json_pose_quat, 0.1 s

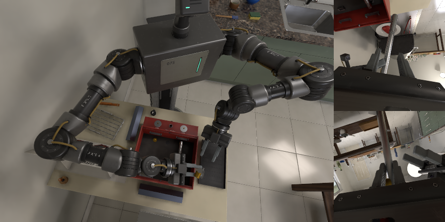R 556 -78 334, 33 88 -35, -92 38 8, 18. L 513 -13 324, 61 -49 -63, 74 63 22, 41. Base. Camera 576 -252 1027, -40 18 -90, 31 95 5
{"right": {"position": [0.556, -0.078, 0.334], "rotation": [0.455, -0.437, 0.695, 0.346], "gripper": 0.018}, "left": {"position": [0.513, -0.013, 0.324], "rotation": [0.424, 0.419, 0.798, -0.084], "gripper": 0.041}, "base": [0.000, 0.000, 0.000]}

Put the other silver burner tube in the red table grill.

{"right": {"position": [0.556, -0.078, 0.333], "rotation": [0.455, -0.436, 0.695, 0.346], "gripper": 0.000}, "left": {"position": [0.524, -0.020, 0.315], "rotation": [0.421, 0.428, 0.795, -0.089]}}
